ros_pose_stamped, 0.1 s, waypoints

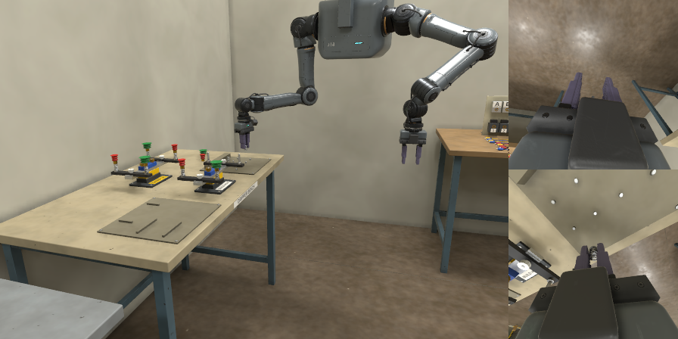R 322 -430 120, 0 0 -100, -99 13 0, 17. L 301 371 137, 0 0 -100, 30 -96 0, 41. Base. Camera 1864 683 544, -79 -54 -28, -56 83 -3
right_pose: {position: {x: 0.3221, y: -0.4299, z: 0.1201}, orientation: {x: 0.660, y: -0.751, z: 0.000, w: 0.003}}
right_gripper: {position: 0.0167}
left_pose: {position: {x: 0.3006, y: 0.3706, z: 0.1371}, orientation: {x: -0.989, y: -0.150, z: -0.002, w: 0.000}}
left_gripper: {position: 0.0411}
base: {forward: 0.0000, left: 0.0000, turn_left: 0.000}

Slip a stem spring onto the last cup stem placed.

right_pose: {position: {x: 0.4074, y: -0.3874, z: 0.1417}, orientation: {x: 0.660, y: -0.751, z: -0.002, w: 0.002}}
right_gripper: {position: 0.0069}
left_pose: {position: {x: 0.3008, y: 0.3705, z: 0.1370}, orientation: {x: -0.989, y: -0.147, z: 0.000, w: 0.003}}
base: {forward: 0.0002, left: -0.0008, turn_left: 0.000}
